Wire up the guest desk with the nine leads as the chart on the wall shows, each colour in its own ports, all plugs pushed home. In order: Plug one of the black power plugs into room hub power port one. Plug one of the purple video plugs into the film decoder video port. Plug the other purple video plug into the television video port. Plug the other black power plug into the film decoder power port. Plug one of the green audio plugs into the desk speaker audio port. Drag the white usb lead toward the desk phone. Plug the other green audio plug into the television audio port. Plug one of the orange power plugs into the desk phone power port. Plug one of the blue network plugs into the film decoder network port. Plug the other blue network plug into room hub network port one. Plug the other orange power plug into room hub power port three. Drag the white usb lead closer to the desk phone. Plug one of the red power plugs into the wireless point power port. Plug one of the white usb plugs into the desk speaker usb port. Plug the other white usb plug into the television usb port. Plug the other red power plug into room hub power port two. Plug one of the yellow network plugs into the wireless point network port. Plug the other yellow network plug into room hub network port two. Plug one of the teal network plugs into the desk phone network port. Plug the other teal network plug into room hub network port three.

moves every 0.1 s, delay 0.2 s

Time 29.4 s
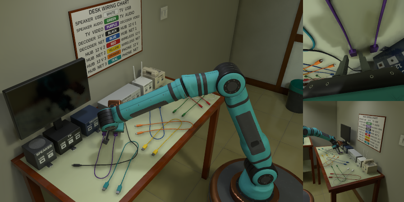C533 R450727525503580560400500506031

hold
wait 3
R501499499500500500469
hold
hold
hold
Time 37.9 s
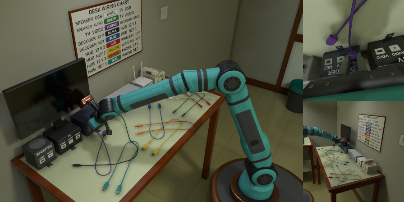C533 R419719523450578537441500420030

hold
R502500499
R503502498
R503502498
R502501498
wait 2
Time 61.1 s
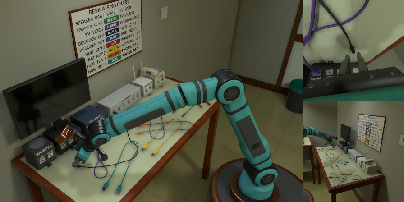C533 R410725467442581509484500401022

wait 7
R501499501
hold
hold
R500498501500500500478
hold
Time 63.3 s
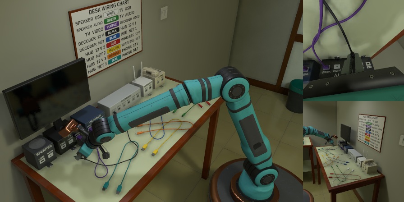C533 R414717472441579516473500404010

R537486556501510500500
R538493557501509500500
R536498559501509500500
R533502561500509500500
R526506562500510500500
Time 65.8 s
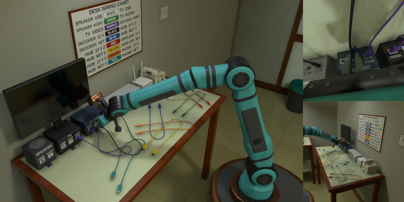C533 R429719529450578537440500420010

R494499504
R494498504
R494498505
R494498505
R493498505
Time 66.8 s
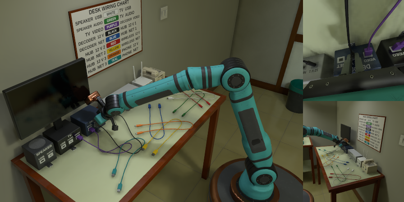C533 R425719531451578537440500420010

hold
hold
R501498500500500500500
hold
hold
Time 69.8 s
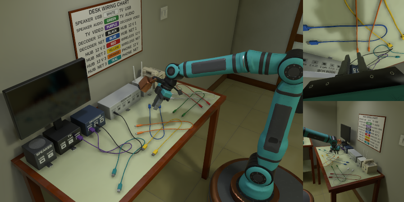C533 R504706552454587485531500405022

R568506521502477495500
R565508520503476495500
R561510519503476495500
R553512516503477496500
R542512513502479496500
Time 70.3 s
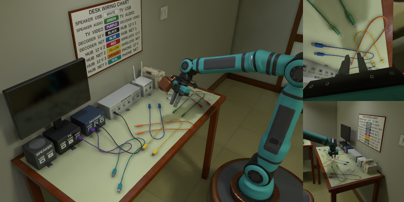C533 R530708561464590474559500420022

R530512509502482497500
R519512506502485497500
R511509503
R505505501501495498500
hold
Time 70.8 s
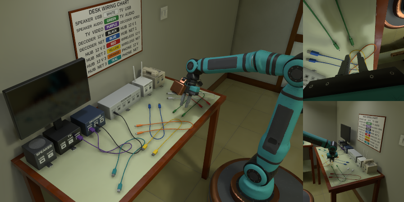C533 R544713565475592469578500438022

hold
R501499500
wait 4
R501499498
hold
hold
hold
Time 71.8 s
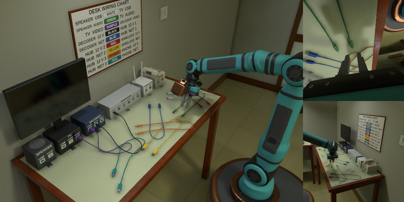C533 R545714566477592469580500440022

R501503499497499502500
R501507500494499505500
R500514501490498508500
R500519501487498510500
R500524501487498510500
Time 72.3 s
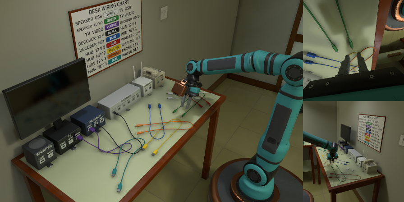C533 R545716566475590465580500441022

R501526501488498508500
R501524500492499506500
R501519500
R501512499498500502500
hold
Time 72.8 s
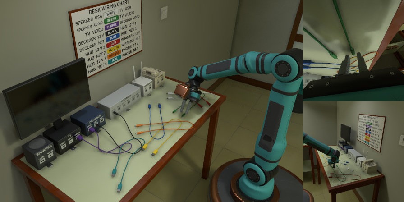C533 R544726566466580451582500443022

hold
hold
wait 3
R501499499500500500478
hold
hold
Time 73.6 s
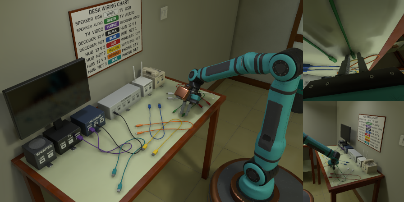C533 R545728566465579450582500443022

hold
R500493499500501500500
R499484497500502500500
R494472491500505500500
R487462482500508500500
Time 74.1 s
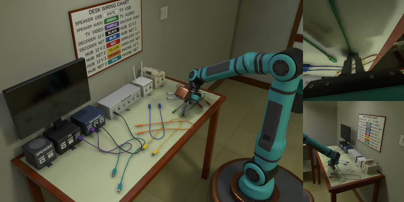C533 R545728566465579450582500443010

R478457471500510500500
R470456462500511501500
R464460455500512501500
R460464450500512501500
R457469447500512501500
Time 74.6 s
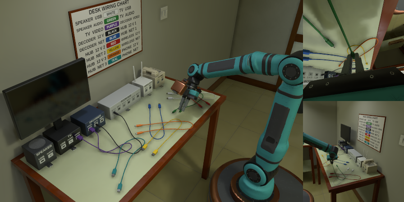C533 R538715559461580454576499435010

R455473446499512501500
R454477446499511502500
R453480446499511502500
R452482446500511502500
R451484446500511501500
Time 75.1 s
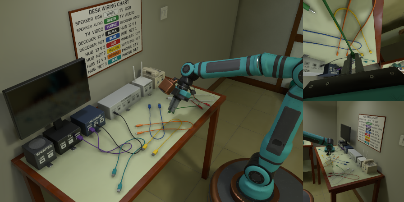C533 R521703539454580461564499423010

R450487446500511501500
R449489446499510501500
R449490446499510501500
R449490446499510501500
R449492446500510501500
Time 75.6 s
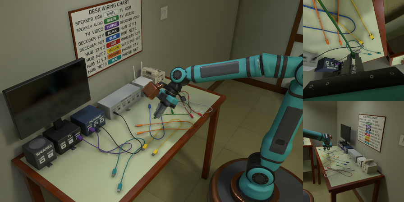C533 R501697517449580469552500414010

R449493445500510501500
R450493445500510501500
R450494445500510501500
R450495445499511501500
R450497445499511501500
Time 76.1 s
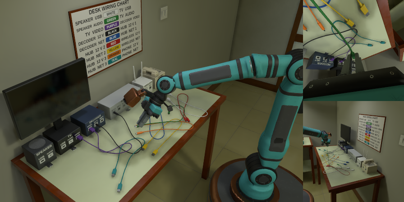C533 R481694496445580477539500408010

R451498444500511501500
R451498444500510501500
R452499444500510501500
R452500445500511501500
R452501445500511501500
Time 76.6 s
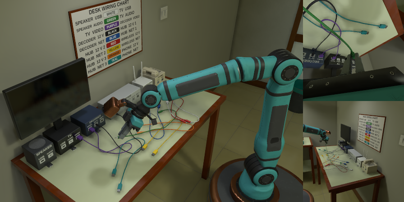C533 R460693474442580485524500403010

R452501445500511501500
R454501447499510501500
R458501451499510501500
R465501458500508501500
R472500467500507501500
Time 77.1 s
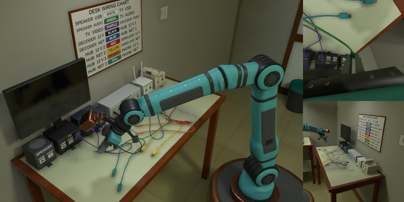C533 R441694452440580494510500400010

R480500477
R489499488
hold
hold
hold
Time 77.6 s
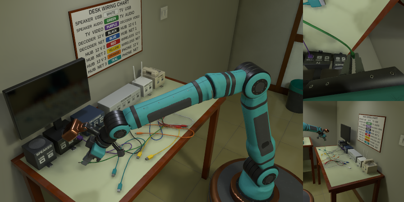C533 R429695439439579500501500400010

hold
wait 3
R501498501500501500500
R501498502
hold
hold
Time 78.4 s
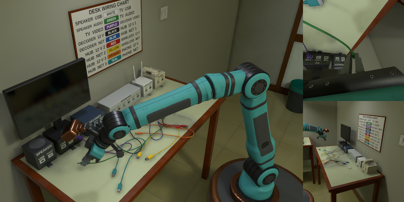C533 R429695439439579499501500400010

hold
R499499502500503500500
R497500503500508500500
R490504508500513500500
R482509515500518500500
R469516525500521501500
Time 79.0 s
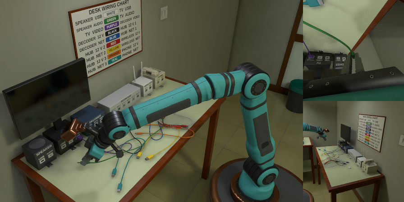C533 R429695440439579502497500400010

R458523533500522501500
R450527538500522501500
R446530541501521500500
R445530542501520500500
R446531542501519501500
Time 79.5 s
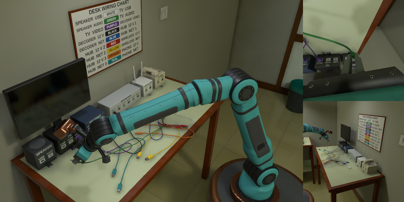C533 R416702449442579517471499404010

R450529539501517501500
R455526535501515501500
R464521528500512501500
R472516522500509501500
R483509515500506501500
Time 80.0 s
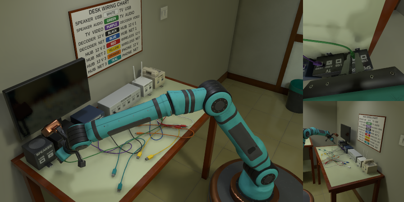C533 R395714464448579532447500415010

hold
hold
hold
hold
hold
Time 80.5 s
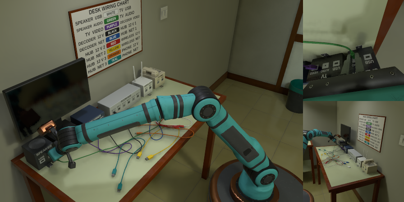C533 R388719470450579536440499420010

hold
hold
R499498501
R497498502
R495498503500500499500
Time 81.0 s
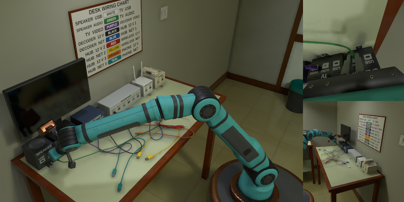C533 R388719470450579536440500420010

R494498504
R494498505
R495499505
R495499505
R495499505
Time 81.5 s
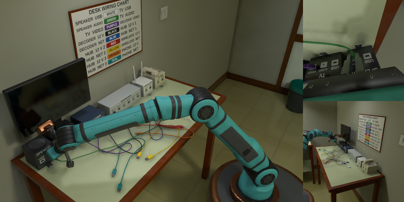C533 R386719471451579536440500420010

R494498506
R493498506
R493498506
R493498506
R492498507
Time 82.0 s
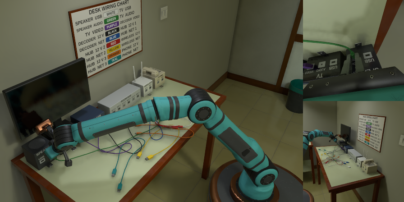C533 R384719473452580536440500420010

hold
R496498504
R499498502
R500498501
hold
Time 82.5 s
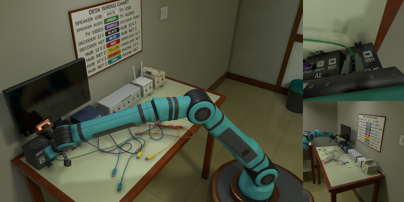C533 R382719473451579537440500420010

R501499501
hold
hold
hold
hold
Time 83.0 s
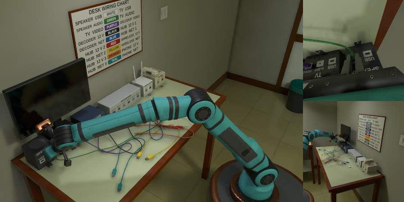C533 R382719474450578537440500420010

hold
hold
hold
hold
hold
hold
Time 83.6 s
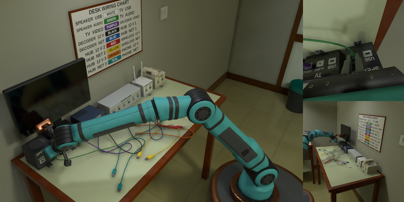C533 R382719474450578537440500420010

R501498501500500500500
hold
hold
hold
hold
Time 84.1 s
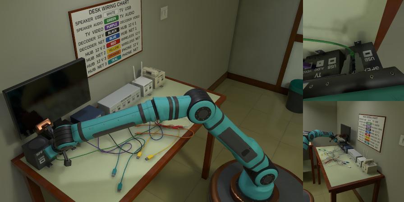C533 R382719474449578538440500420010

R501498501500500500500
hold
hold
hold
R501498500500500500513
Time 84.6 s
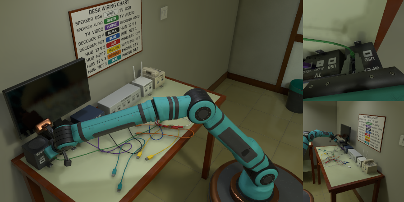C533 R382719474449578537440500420010

hold
hold
hold
R503495501499500499500
R508488501497500497500
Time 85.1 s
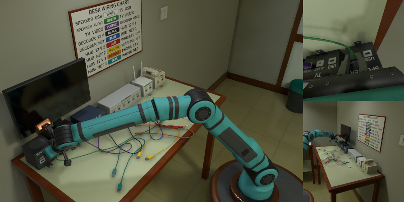C533 R382719474450578537440500420023

R517479504497500496500
R530473510496500496500
R542471517497500496500
R551473525497500496500
R556475530
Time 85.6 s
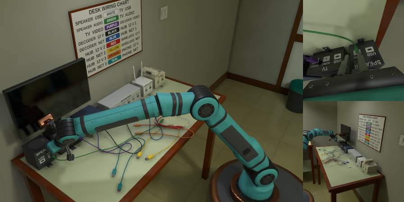C533 R388713475453581535440500420023

R559480534498500497500
R560483536498500497500
R561485537498500497500
R561487538
R561488539499501498500
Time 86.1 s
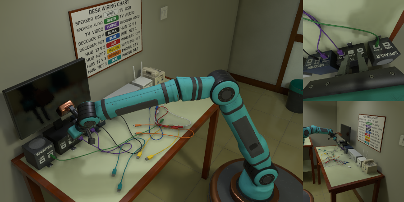C533 R410704488456584532441500420023

R561490539499500498500
R560491539499500498500
R560492539499500498500
R560492539499501498500
R560493539499500498500
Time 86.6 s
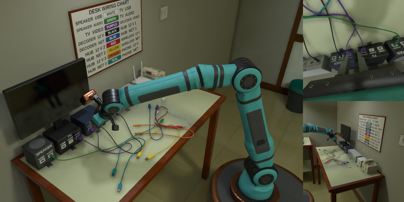C533 R434701503458585531441500419023

R560494540499500498500
R560494540499500498500
R560494540499500498500
R560494540499501498500
R560494540499500498500
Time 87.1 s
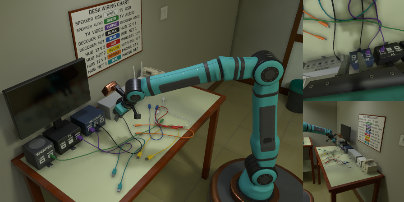C533 R458698519460587529441499420023

R560495539499500498500
R560495540499500498500
R560495539499501497500
R560495540499501497500
R560495539499500497500
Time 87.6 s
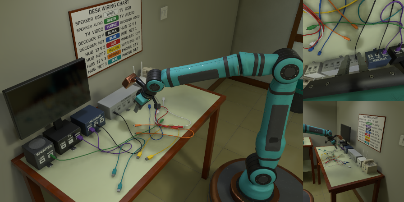C533 R481697536462588528441499420023

R560496540498500497500
R558497538498500497500
R554497535498500497500
R546499530498500496500
R537500524498500496500
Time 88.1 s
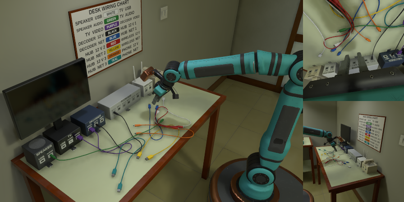C533 R505695551465590525441499420023

R526502517498501496500
hold
hold
R503499501
hold
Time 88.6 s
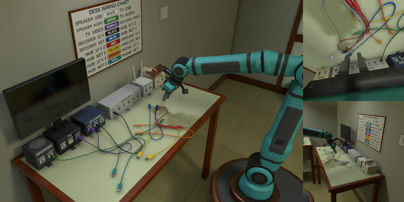C533 R517696559469592523440499420023

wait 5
R501499498
hold
hold
hold
R506507503500500500495
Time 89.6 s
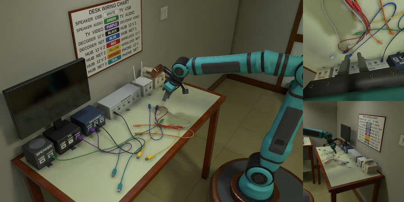C533 R517696559469592523440500420023

R511516508
R519528514499500499500
R523536517
R526539519499500498500
R524537518499500498500
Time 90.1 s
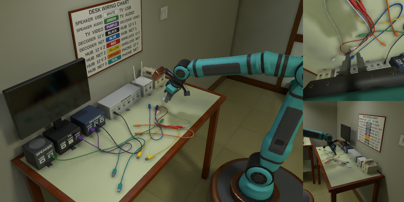C533 R521702562470593522440500420018

R521530515
R516523511499500499500
R511514506
hold
hold
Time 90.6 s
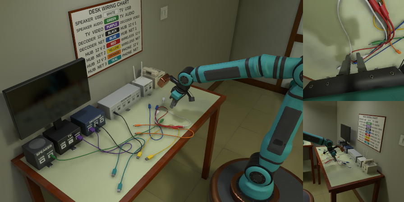C533 R529715568472594521440500420018

hold
R501499500
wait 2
R501507500
R501516500
R501525500
R501529500
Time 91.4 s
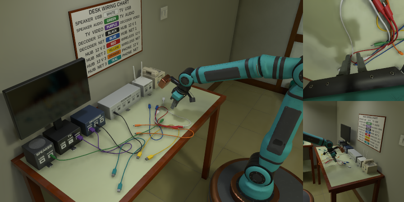C533 R529717569472594520440500420018

R501526500
R501521499
R501512499
hold
hold
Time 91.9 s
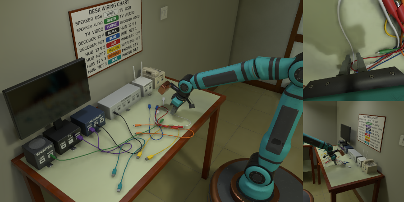C533 R529727569472594520440500420018

hold
hold
R501499500500500500481
hold
hold
hold
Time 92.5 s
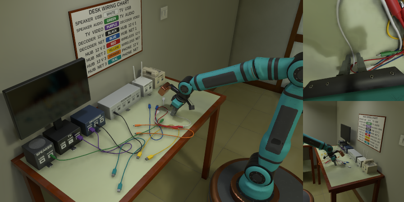C533 R530729569472594520440500420010

R502494499
R503486500500499500500
R510476501500496500500
R521470502500491500500
R533469506501487500500
